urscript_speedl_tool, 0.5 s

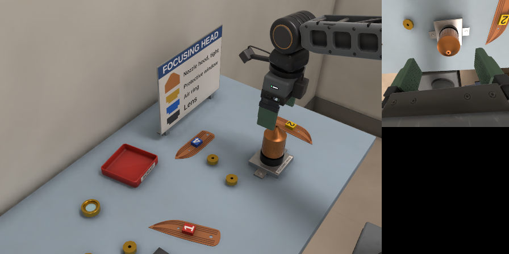R 188 593 769, -6 100 -1, 55 4 84, 94. Camera 753, 0 64 77, 100 0 0

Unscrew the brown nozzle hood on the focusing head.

speedl(in_tool([-0.001, 0.007, 0.017, -0.04, -0.05, 0.03]), a=5)
rq_move(62)
